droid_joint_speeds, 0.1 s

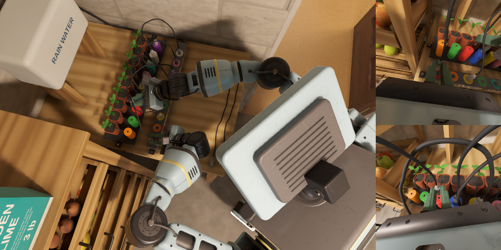R joints 129 1 -108 55 -78 21 7, 739 121 121, 58 65 -50, 75 -66 0, 12. L joints 142 24 -120 114 -134 94 123, 594 176 87, 77 41 -49, 47 -88 -1, 12. Torso joints 353. Base. Camera 320 202 1030, 22 -16 -96, -73 -68 -5

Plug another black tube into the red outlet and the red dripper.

[0.04, 0.00, -0.14, 0.11, -0.12, -0.11, 0.24, 1.00, -0.08, -0.03, 0.02, -0.05, 0.00, -0.03, 0.02, 1.00, 0.000, 0.000, 0.000, 0.00]
